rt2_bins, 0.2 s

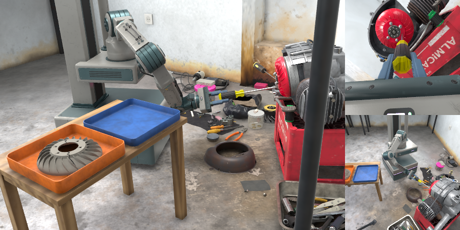R 558 -52 329, 97 13 18, 23 -67 -70, 31. Base. Camera 748 -1588 952, -25 87 -42, 97 25 -6

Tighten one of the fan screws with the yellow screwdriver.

0 135 129 129 128 128 128 190 128 128 128
